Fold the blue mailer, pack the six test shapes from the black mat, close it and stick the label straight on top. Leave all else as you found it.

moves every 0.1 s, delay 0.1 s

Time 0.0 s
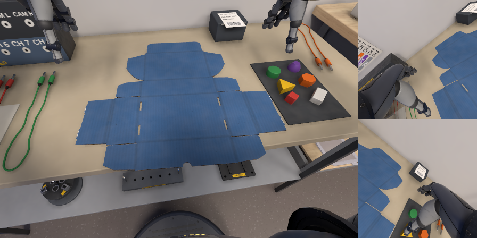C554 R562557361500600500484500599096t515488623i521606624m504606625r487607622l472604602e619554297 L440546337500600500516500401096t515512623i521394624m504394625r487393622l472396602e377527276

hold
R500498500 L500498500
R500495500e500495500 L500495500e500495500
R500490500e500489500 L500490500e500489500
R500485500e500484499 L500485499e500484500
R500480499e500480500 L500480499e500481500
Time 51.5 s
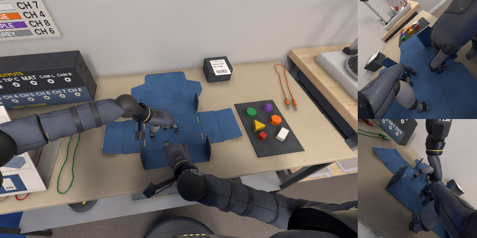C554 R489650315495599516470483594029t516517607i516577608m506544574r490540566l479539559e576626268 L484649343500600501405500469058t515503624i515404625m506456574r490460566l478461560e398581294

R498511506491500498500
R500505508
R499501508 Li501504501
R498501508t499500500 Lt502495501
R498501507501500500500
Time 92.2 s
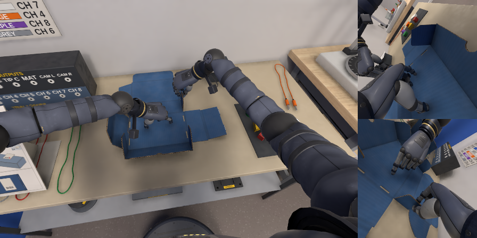C554 R501638388496597526401500486000t515541624i516553625m506544566r490540558l479540553e566597315 L477649355495598521403500475058t515503624i515403625m506456574r490460566l478460559e398575296

Lt502495501i501499501
L500501501500500500500
Rm500501498r499501499l500501499
Lt502496501
Lt501497501i499502500
Rr500501499l500501499
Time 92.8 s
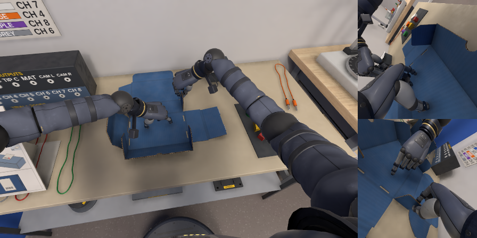C554 R501638387496597526401500486000t515541624i516553625m506545563r490541557l478541551e566596315 L477649355494598521403500475056t516501624i516402626m506456574r490460566l478460559e397574295

Lt500498501
L500503500
R500501500 L500509500
L500513499t500499500
L498513499499501499500
R500502501 Lt500497500
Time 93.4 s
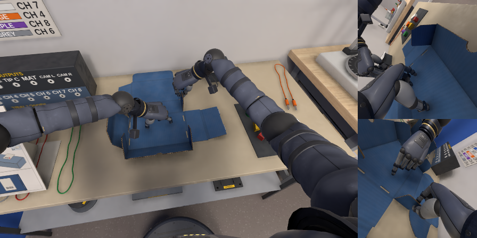C554 R501638388496596526401500486000t515541624i516553625m506545563r490542556l478542551e566597315 L478649356495598521403500475057t515503625i514405625m506456574r490460566l478460559e398575296

Li501499500
hold
R500502500
R500499498 Li502499500
R501497495
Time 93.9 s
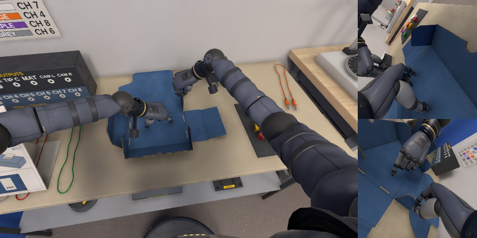C554 R501638387496596526401500486000t515541624i516553625m506545563r490542556l478542551e566597315 L478649356495598521403500476057t515503624i514405625m506456574r490460566l478460559e398575296

R501496493 Lt500496501
R501496491 Li502498500
R501496489500500500500
R502496487502500500500
R502498485505500501500
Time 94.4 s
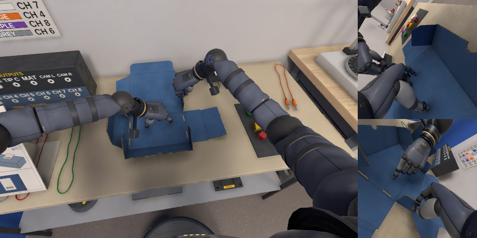C554 R502635383496596528401500486000t514541624i516553625m506545563r490542556l478542551e572599312 L478649355495598521403500475057t516503625i515405625m506456574r490460566l478460559e398575296

R502500484508500501500 Lt499496500
R502502483512500502500
R502505482516500502500
R503506482517499502500t506523489r500501500 L498513499
R502507484515499502500
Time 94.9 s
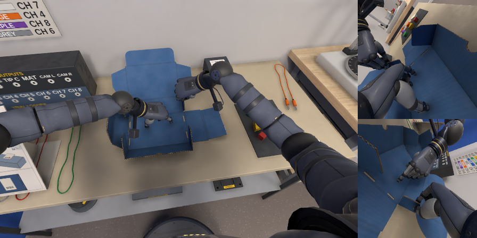C554 R503633375493587550401500487000t513542624i516553625m506545563r490542556l478542551e583607300 L478649356495598521403500475057t516503624i515404625m506456574r490460566l478460559e398575296

R501507491508500501500
R500506497 Lt499495501
hold
hold
R500505500
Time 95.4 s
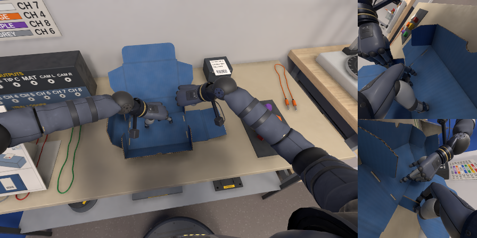C554 R504633372492580559401500487000t514542623i516553625m506545563r490543556l478542551e586609296 L478649356495598521403500475057t515502624i515404625m506456574r490460566l478460559e398575296

R500506498501499500500
R501508491507500500500
R503510485511500501500t507523490
R503511483510500501500
R502512485508500501500
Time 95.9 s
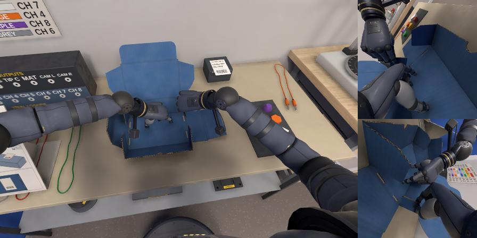C554 R504635367490571570401500486000t514542624i516553625m506545563r490543556l478542551e590612288 L478649356495598521403500475057t515502624i515404625m506456574r490460566l478460559e398575296

R502512488505500500500
R502512489502500500500
R501512491 Li502499500
R501510494
hold
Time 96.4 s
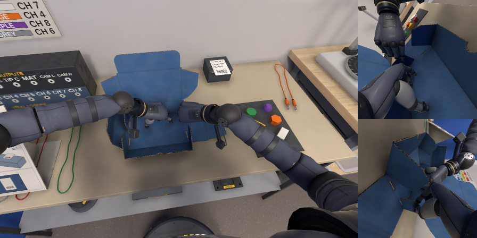C554 R505639362490566574401500486000t515541624i516553625m506545563r490543556l478542551e593614281 L478649356495598521403500475057t515502624i515404625m506456574r490460566l478460559e398575296

R500504500
hold
hold
R500505500497500499500
R500507499495499499500 L497510499499500499500
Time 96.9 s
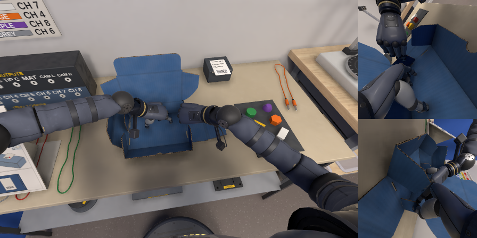C554 R505639361490567573401500486000t515541624i516553625m506545563r490543556l478542551e593614281 L478649356495598521403500475057t515502624i515404625m506456574r490460566l478460559e398575296

R500507500495499499500 L493497492495499498500
R500507501495500499500 L489481484491498497500i502500500
L489467481491497496500t501501500
R501507500 L490464480492498497500t501504500i499501500e481481491
L493469478i498501500e481480490
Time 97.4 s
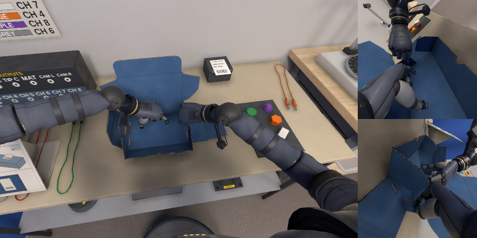C554 R505640360490571570401500486000t515541624i516553625m506545563r490543556l478542551e593613282 L473638346498600508404501471054t514500625i517403625m506456574r490460566l478460559e390569292

R501507500498500499500 L497475476501500500500
L501483472507502502500
L504488469512504503500
L507490467515505504500
L508492466517505504500
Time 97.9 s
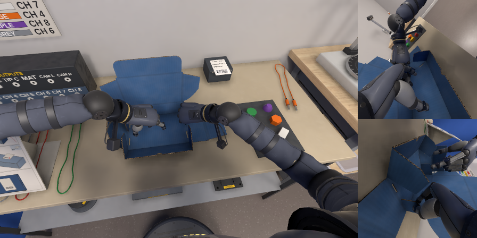C554 R505640360490571570401500486000t515542624i516553625m506545563r490543556l478542551e593613282 L474628331495597524403501476057t515502625i515404625m506456574r490460566l478460559e381564285

L508496467517505504500
L508501470517504504500
L510508473518503504500
L512515475518503504500
L512522479518503503500
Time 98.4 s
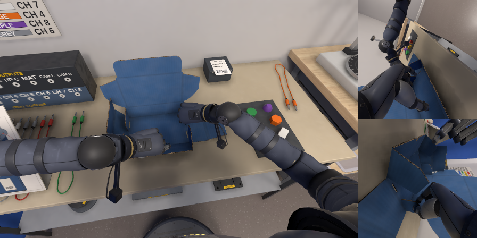C554 R505640360490571570401500486000t515542624i516553625m506545563r490543556l478542551e593613282 L479629315491583555401500483057t515502625i515404625m506456574r490460566l478460559e380578278

L512527484517502503500
L509528493513501502500e511531488
L506527503508501501500
L503526514
L500524521
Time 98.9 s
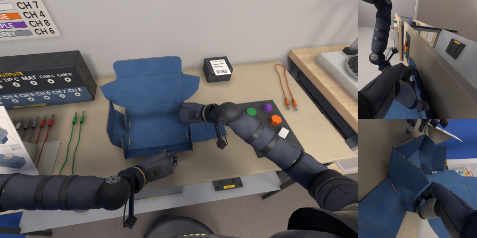C554 R505640360490571570401500486000t515542624i516553625m506545563r490543556l478542551e593613282 L483643314490571570401500486057t515502625i515404625m506456574r490460566l478460559e385593272

L498508520
L498492514
L498487512
L498488512t500500499
L498490513
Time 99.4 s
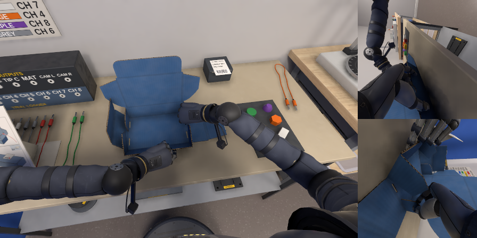C554 R505640360490571570401500486000t515542624i516553625m506545563r490543556l478542551e593613282 L482642322490571570401500486056t516502625i515404625m506456574r490460566l478460559e385590275

L499491514
L498493516t498501500
R500507500500500500500t507523490 L498495517
R500507499505500500500 L499497511500500500500i498499500
R500507498511500501500 L500499505
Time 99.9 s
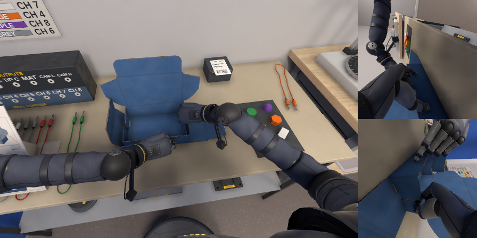C554 R505640360490568572401500486000t515541624i516553625m506545563r490543556l478542551e593614281 L481639328491571570401500487057t515503624i517406626m506456574r490460566l478460559e385585278

R500508498514500502500 L500500503t500499500i497498499
R499508497515500502500 Li497497499
R498508498516500501500
R498508498515500501500 Li497497499
R497508497513500502500 Li497497499
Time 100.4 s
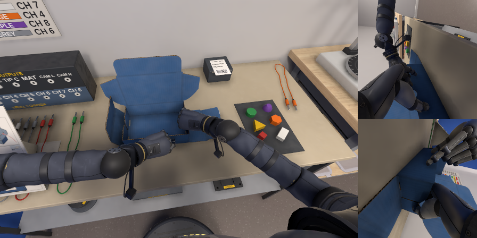C554 R504640360488544589401500486000t516541624i517553625m506545563r490543556l478542551e593618270 L481638328491571570401500487056t515502624i515405626m506456574r490460566l478460559e385585278

R497508497511500502500
R498507498506500500500
R500508498t501524489
hold
R501508498503499500500
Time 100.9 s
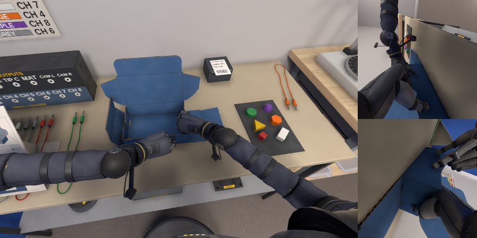C554 R504640360487537592401500487000t516541624i516553625m506545563r490543556l478542551e592620267 L481638328491571570401500487057t515502624i515404625m506456574r490460566l478460559e385585278

hold
hold
hold
Le500510493
Li499499500e501522483
Li499499500e503528477
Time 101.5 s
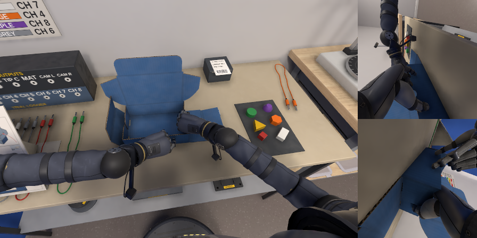C554 R504640360487537592401500486000t516541624i516553625m506545563r490543556l478542551e592619267 L481638328491571570401500487057t515502624i514404625m506456574r490460566l478460559e385589275

Le505529475
Le507529475
Rt503524489 Le509528475
Le511528474
Le514528474
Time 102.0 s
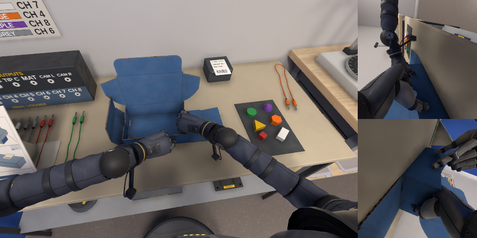C554 R504640360487537592401500486000t516541624i516553625m506545563r490543556l478542551e592620267 L481638328491571570401501487057t515502624i515404626m506456574r490460566l478460559e389604262

L500501501e516527474
Le519527473
Li499500499e523527472
Le526526473
Le528524473
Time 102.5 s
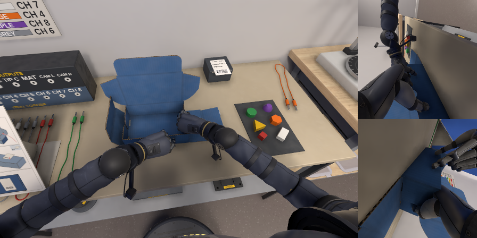C554 R504640360487537592401500486000t516541624i516553625m506545563r490543556l478542551e592620267 L481638328491571570401501487057t515502624i515404625m506456574r490460566l478460559e399618248

Li499500500e531522473
L495499496e520514474
L485497488500501500500e496501477
L476496481e476489479
L472494480498502499500i501501501e467482482
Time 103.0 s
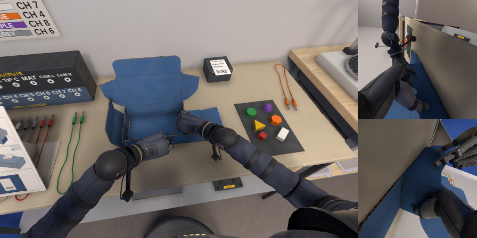C554 R503640360487537592401499486000t516541624i516553625m506545563r490543556l478542551e592620267 L477637325492571570401501488057t515502624i514404625m506456574r490460566l478460559e401621235

Rt504524489 L470491482496503497500
L467489484494504496500
L463486486491504494500
L459483487488505492500
L457483488487506491500
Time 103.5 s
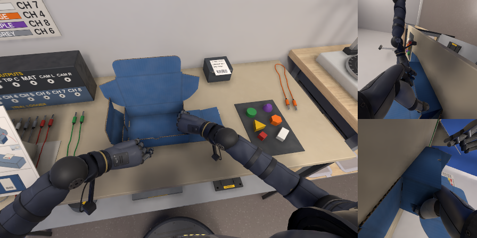C554 R503640360487537592401500486000t516541624i516553625m506545563r490543556l478542551e593619267 L459631314502578562400507494056t515502624i515404626m506456574r490460566l478460559e376600229

L456483490488505491500e466443487
L465485492490504493500e483466485
L483492496495502496500e494486493
hold
hold
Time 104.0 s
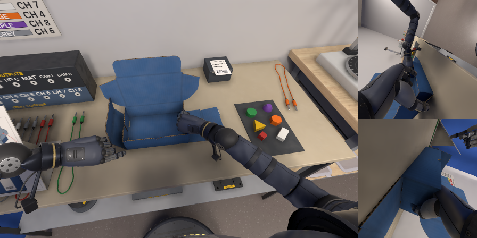C554 R504640360487537592401500486000t516541624i516553625m506545563r490543556l478542551e593619268 L443624309516586548402519499056t515502624i515404626m506456574r490460566l478460559e367583224

hold
hold
hold
L501500502
hold
hold
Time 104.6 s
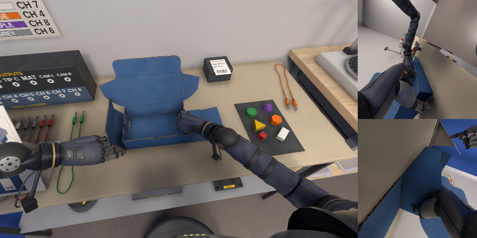C554 R504640360487537592401500486000t516541624i516553625m506545563r490543556l478542551e593619267 L443624310516586548402519499056t515502624i515404626m506456574r490460566l478460559e367583224

L500501501
Rt505524489
hold
Lt500501500i501498500m500500503
Lt500504500i502495500m499496520r500503509l501501503
Lt500507499i505492499m498475542r499495534l501502523
Lt501508499i505492499m498451546r497458554l498480545
Lt501507499m499442531r498439546l491446543
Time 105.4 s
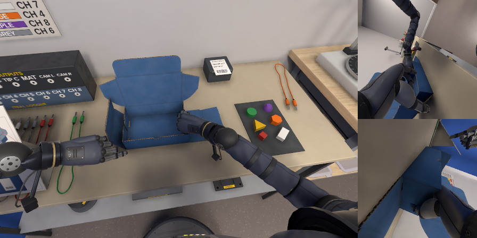C554 R504640360487537592401500486000t516541624i517553625m506545563r490543556l478542551e593619267 L443625310516586548402519499077t515508624i519397625m504436615r489455600l479462583e367583225

Lm500463510r499443522l492439522
Lm500480500r499471503l495458502
Lr500485498l500482494
Ll501493497
Ll500494497
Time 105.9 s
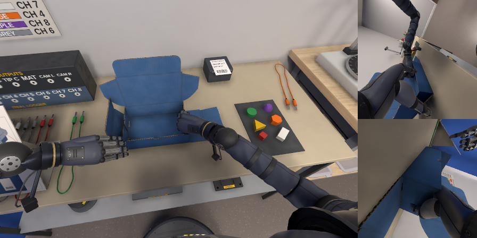C554 R504640360487537592401500486000t516541624i517553625m506545563r490543556l478542551e593619267 L443625310516586548402519499096t516512623i521396625m504394625r488395622l472400604e367583225

Ll500497499
Ll500498499
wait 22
Rt506524489i505478489
hold
hold
hold
hold
hold
hold
hold
hold
L497501500499499500500t499495501i500502500m500502500r500502500l500501501
L494502500498497500500t499485502i500510501m500510500r500510500l500507504
L493502500498497501500t499484501i500511500m500512500r500512500l500508504
L493502501498497501500t500487500m500512500r500511500l500508504
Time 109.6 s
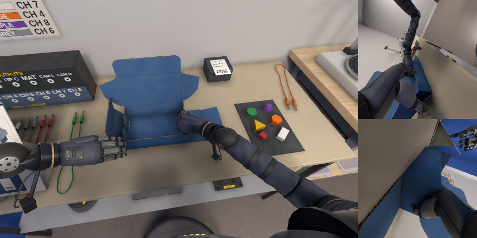C554 R504640360487537592401500486000t517541624i516553625m506545563r490543556l478542551e593619267 L441625310514587547402519496087t515504625i521403627m504400625r488399622l472400605e366581224

L494502500498496500500t500490500i500508499m500512500r500511500l501509504
L494502500498496500500t500487500i500512500m500512500r500511500l501508503
L493502500498497501500t500486500i500513500m500512500r500511500l501510502
L493502501498497501500t500488500i500512500m500512500r500511500l500513501
L494503501498497501500t500490500i500512500m500512500r500512500l500511500
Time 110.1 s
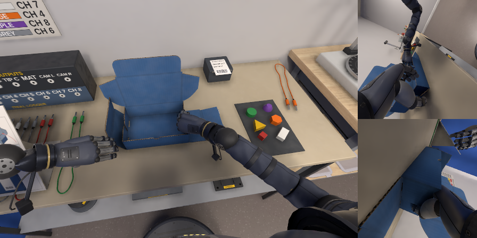C554 R504640360487537592401500486000t517541624i516553625m506545563r490543556l478542551e593619267 L437626309510589545402517489050t515484625i521420625m504418625r488416622l473414610e365578222

L493503500498496500500t500492500i500512500m500512500r500512500l500509499
L493502500498496500500t500497499i500502500m500501500r500507500l500506499
L493502500498497501500t502483496i500509498m500505499r500506500l500507500
L494502501498497501500t500500499i500501500m500501500
L494502502498497500500t501487497i500510498m500506499
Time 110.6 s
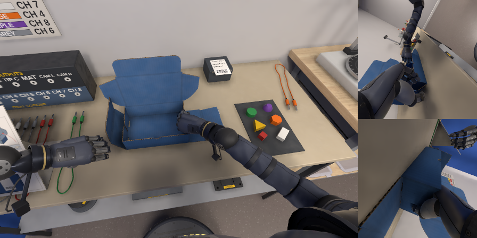C554 R504640360487537592401500486000t517541624i516553625m506545563r490543556l478542551e593619267 L433627309507591542403516482023t516470623i521432625m504429625r488430622l473428609e364575222

L494503503497497500500t499506502i501499501m500502500
L494503505497497500500t500493499i500504499m500502499
L495503509497497499500t499507502i500496501m500500501
L495503511497497499500
L496503512497497499500
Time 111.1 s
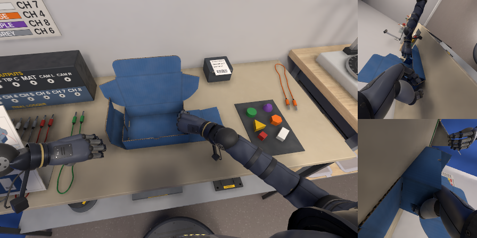C554 R504640360487537592401500486000t517541624i516553625m506545563r490543556l478542551e593619267 L430629311506593538404516475019t515469623i521435625m504433625r488432622l473430609e365577223

L496502513497497498500
L496502513497497498500
L496503513497497499500
L497503514498498499500
L497502516498499499500
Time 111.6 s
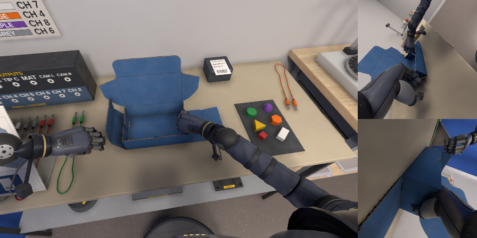C554 R504640360487537592401500486000t517541624i516553625m506545563r490543556l478542551e593619267 L428630318506594533406517469025t515473624i521433625m504433626r488432622l473430609e367584228

L498502517
L499502517
L499501517499500500500
L499501518
L499502518
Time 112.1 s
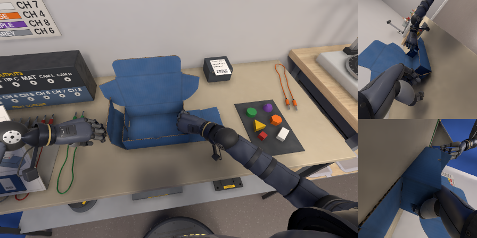C554 R504640360487537592401500486000t517541624i516553625m506545563r490543556l478542551e593619267 L427631327507595530407517469025t515473624i521433625m504433626r488432622l473430609e371591236

L499502516
L499501510
L500500504
hold
hold
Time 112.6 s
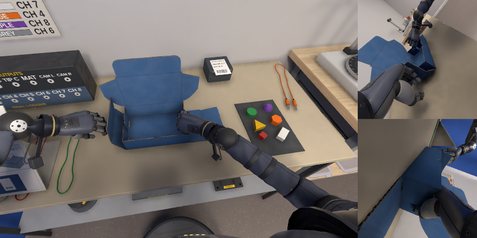C554 R504640360487537592401500486000t517541624i516553625m506545563r490543556l478542551e593619267 L426632332507595530407517469025t515473624i521433625m504433626r488432622l473430609e372593239

L511500504499499496500
L522500508499499492500
L525500512499500490500
L522500515499502489500
L519501519498504487500
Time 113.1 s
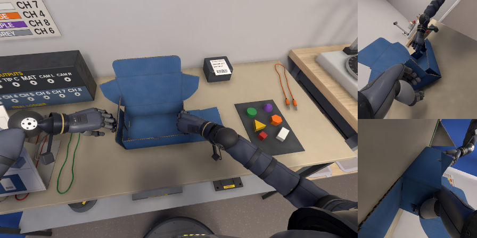C554 R503640360487537592401500486000t517541624i516553625m506545563r490543556l478542551e593619267 L436631337521594529410530469025t515473624i521433625m504433626r488432622l473430609e377599244

L517502522497505486500
L514503525497507487500
L513504526496509488500i501494502
L512504527495511489500i501491503
L512505526496512490500i501488503
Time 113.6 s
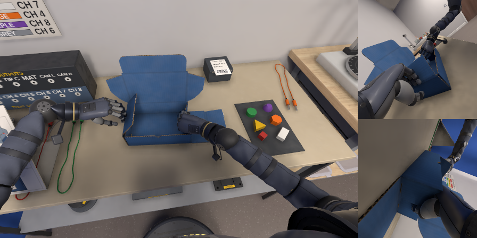C554 R504640360488536593401500487000t517540624i516553625m506545563r490543556l478542551e593620267 L443632349546587517416549479019t515473624i521442623m504436624r488432622l473430609e390605262

L511507519497511495500i501485504m500496501
Rt501527488 L510509512498510501500i501482504m500494501
L507510506499507506500i501482504m499495501
L508513504500502509500i500480504m499495502
L508515503502500511500i500478504m499494503
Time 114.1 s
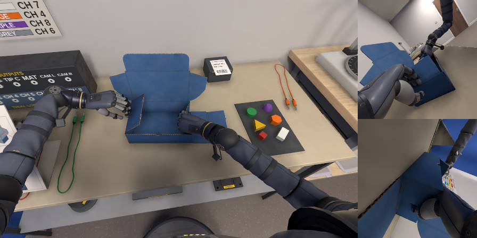C554 R505640361488535593401501487000t517539625i517552625m506545563r490543556l478542551e593620267 L446632355548588508413548491020t515473624i521441623m504435623r488432622l473430609e396602275

L508517503502499512500i500477504
R497508499 L508518503501499508500i499476504m499494503
Li499475504
Li499473505m500494504
Li499472505
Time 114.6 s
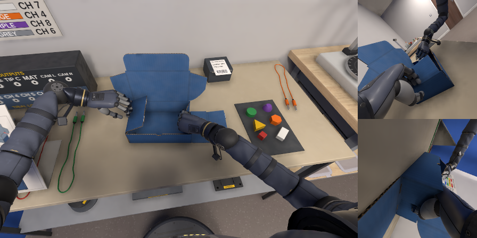C553 R505640361488535593401501487000t517539625i517552625m506545563r490543556l478542551e593620268 L446632355540591511409541492022t515473624i521439623m504434624r488432622l473430609e394601275

hold
Li500473503m500497502
L507518503t500502500i500471502m500495502r500499500l500498500
L499509503500503501500t500509500i499462499m500487501r500492500l500491500
L489498504501507498500i499460498m500486500
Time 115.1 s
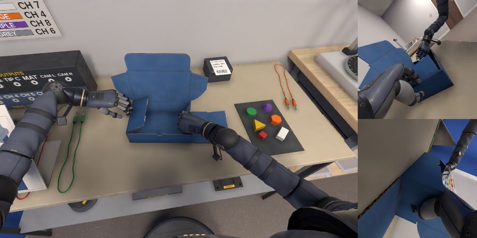C554 R505640361488535593401501487000t516538625i517552625m506545563r490543556l478542551e592620267 L444632355541591511409541494031t515476624i520432626m504426627r488430622l473428610e394601275

L491493504501506497500i500462496m500489499
L496497502501502499500m500500499
R499507500 L501498504501503496500i501498499m500505499
L504497508502506491500i501520503m500507499
L510499508502505489500i501527503
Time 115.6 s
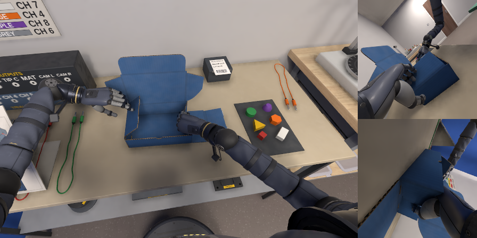C554 R504640360487536593401500486000t516539624i517552625m506545563r490543556l478542551e592620267 L443629356551586509414551504056t515482624i521400623m504422626r488424622l473422609e397599279

L515503505500502490500i500527502
L516505502499501494500i500519500
R501507501 L515506502i500512499
L512506502500500503500i500508499
R500507501 L508506502500499507500i500503500e496498498
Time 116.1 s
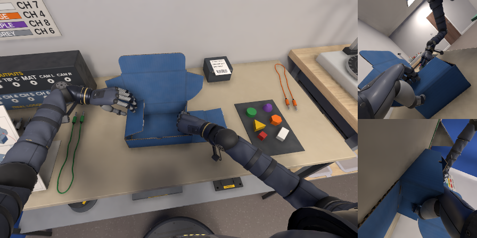C554 R504640360487536593401500486000t516539624i517552625m506545563r490543556l478542551e592620267 L451630357558581508419558506040t515483624i521430624m504424625r488424622l473421609e402601281

L504504501500499506500i499500500
L502503501t501499500i499498501
Li500496501
Lt501498500i500495501
Lt501499500i500498500m500502500r500503500l500501500
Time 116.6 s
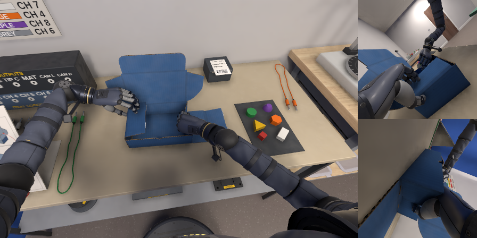C554 R504640360487536593401500486000t516539624i517552625m506545563r490543556l478542551e592620267 L451631357554584509416553506043t515484624i521428625m504424625r488424622l473421609e401601281

L501504498500496502500t501492499i500505499r500508500l500508500
L501506493501491504500
L502507491501491508500
Rt503525489i504478489 L504506492501495511500t501493500m500501500l500503500
L506508494501498514500i500504500r500501500
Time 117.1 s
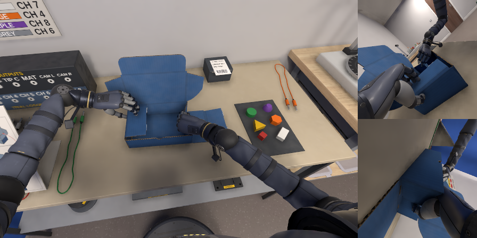C554 R504640360487536593401500486000t516539624i517552625m506545563r490543556l478542551e593620267 L452632354543589517410544497037t514480624i521431625m504426625r488432622l473429609e396603273

L506510496500498516500t501494500m500502500r500501500l500502500
L505510497501498516500t502494499
L504511498502498516500
L504509499501498511500
hold
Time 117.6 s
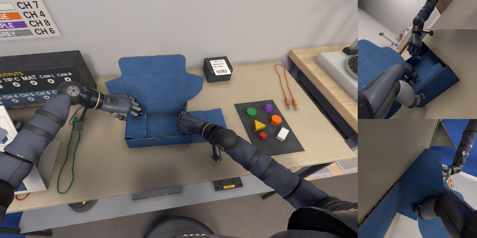C554 R504640360487535593401500486000t516539624i517552625m506545563r490543556l478542551e592620267 L452636353517596521402518494034t514479624i520433625m504428625r488433622l473431609e393601273

L501504500500500501500t502496500i501500500m500499500
Lt502497500i501499500
Lt502499500
Lt502497500
L500506502500500504500t502494499i500502500
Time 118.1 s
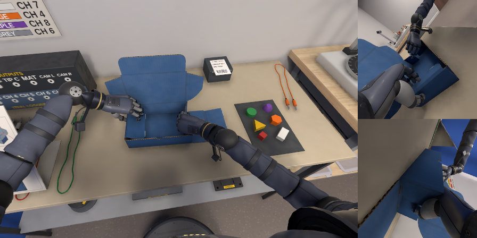C554 R504640360487535593401500486000t516539624i517552625m506545563r490543556l478542551e592620267 L452636353516596521402518494036t514480624i521432625m504427625r488433622l473431609e393601272

L500510503502499509500t501492499i500504500m500502500r499502500l500501500
L500512504505498512500
Rt504525489i504477488 L499512503507497512500t500493499i500504499l500502500
L499509502509498508500t500492499i499505499m500502499r500502500
L498508501512499504500t500491499i499505499m500503499l500502500
